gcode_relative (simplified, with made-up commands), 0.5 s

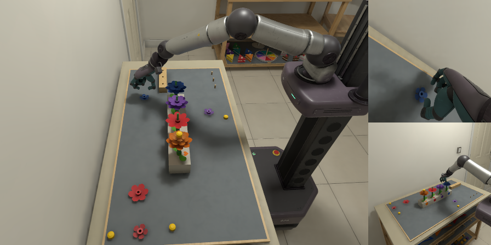R 762 -145 63, 0 0 -100, 100 -8 0, 23, tips 17 20 107, 17 73 108, 6 43 75, -10 40 66, -21 39 60. Base. Camera 646 812 819, -6 -69 -72, -100 6 2

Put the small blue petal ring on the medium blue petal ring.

G91 G1 X2.4 Y-1.1 Z-19.3 A-0.5 B-0.2 C-0.3 S22.5
